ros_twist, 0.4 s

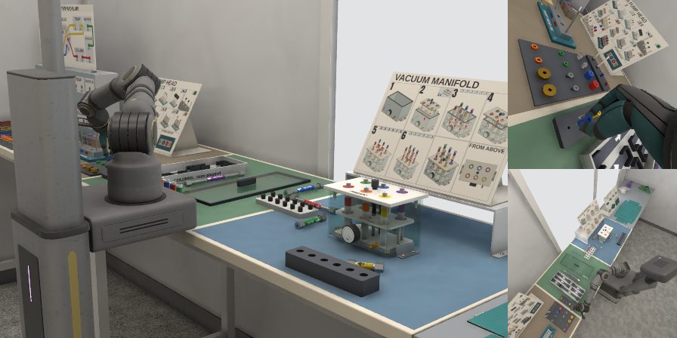R 277 569 73, 0 0 -100, 87 50 0, 2, tips 13 28 104, 13 49 105, 5 37 55. Base. Camera -721 -1450 553, 60 76 -23, 78 -62 0

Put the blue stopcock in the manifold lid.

twist: {linear: {x: 0.094, y: -0.142, z: 0.122}, angular: {x: 0.01, y: 0.00, z: -0.20}}
gripper: {position: 0.000}
thumb: {thumb_x: 0.000, thumb_y: 0.000, thumb_z: 0.000}
index: {index_x: 0.000, index_y: 0.000, index_z: 0.000}
middle: {middle_x: 0.000, middle_y: 0.000, middle_z: 0.000}
cmd_vel: {linear: {x: 0.000, y: 0.000}, angular: {z: 0.000}}
